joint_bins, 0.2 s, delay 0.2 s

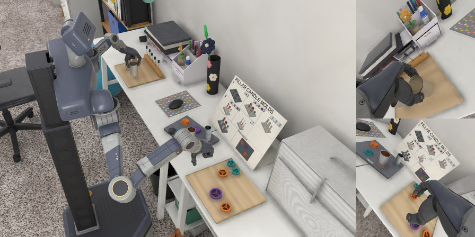R joints 88 62 -77 105 75 -73 -15, 443 -344 163, 0 0 -100, 91 42 0, 57, tips 15 10 125, 23 82 125, 7 82 125, -10 40 66, -21 39 59. L joints 98 58 -65 75 69 -69 -29, 389 606 111, 0 0 -100, -99 -12 0, 47, tips 15 -15 124, 24 -77 125, 6 -77 125, -10 -40 60, -21 -40 54. Torso joints 521. Base. Camera -19 -1336 1323, 26 72 -65, 94 -35 -1

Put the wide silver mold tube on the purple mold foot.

128 129 129 128 129 128 128 151 128 128 128 128 128 128 128 128 128 128 128 128 128 128 128 127 122 119 154 119 126 147 85 128 128 128 128 128 128 128 128 128 128 127 127 128 128 127 127 128 128 128
